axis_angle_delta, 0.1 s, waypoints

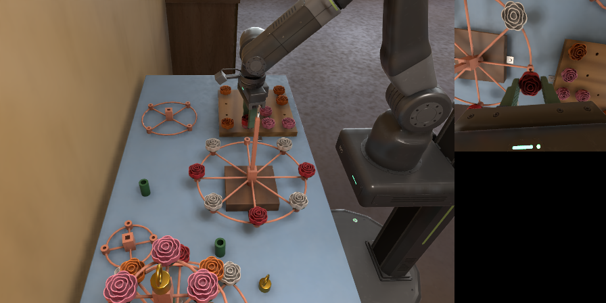R 465 -99 150, 0 0 -100, 21 -98 0, 39. Base. Camera 571 662 727, -4 -73 -68, -100 4 2

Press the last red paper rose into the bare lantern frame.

position: 0.0 -0.1 0.1; rotation: 0.77 -0.13 0.62 0.4; gripper: 3.8
base: 0.0 0.0 0.0
